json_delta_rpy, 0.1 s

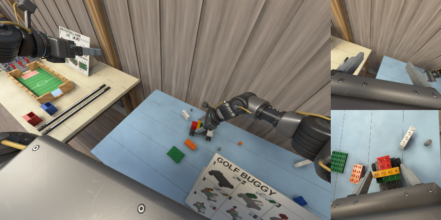R 579 22 68, -4 50 -86, 100 7 0, 74. L 427 475 491, 88 -4 -48, -3 -100 2, 110. Base. Camera 120 31 717, 58 25 -77, 40 -92 0

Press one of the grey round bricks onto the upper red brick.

{"right": {"position": {"x": 0.6, "y": -6.4, "z": 9.6}, "rotation": {"roll": 0.0, "pitch": 0.0, "yaw": -2.0}}, "left": {"position": {"x": 15.9, "y": 3.7, "z": -10.0}, "rotation": {"roll": 0.0, "pitch": 1.0, "yaw": -0.8}, "grip": 0.64}}
